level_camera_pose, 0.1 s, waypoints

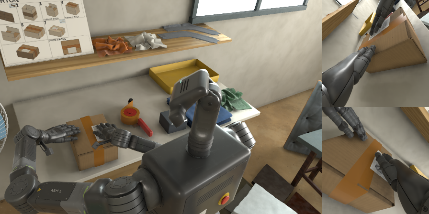R -163 938 924, -9 97 21, -47 -23 85, 31, tips 55 104 75, 27 145 95, 4 155 100, -18 145 97, -40 123 85. L -362 937 890, 3 97 26, -60 23 -77, 30, tips 56 -104 74, 26 -143 97, 4 -153 102, -18 -145 97, -40 -123 85. Base. Camera 1805, 6 60 80, 99 -10 0
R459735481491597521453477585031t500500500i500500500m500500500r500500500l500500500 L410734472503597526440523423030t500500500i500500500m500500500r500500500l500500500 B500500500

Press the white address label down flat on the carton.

R460735479492598520452479585029t500501499i500499502m500498500 L409736472501597523440519423015t499500500i500505506m501505506
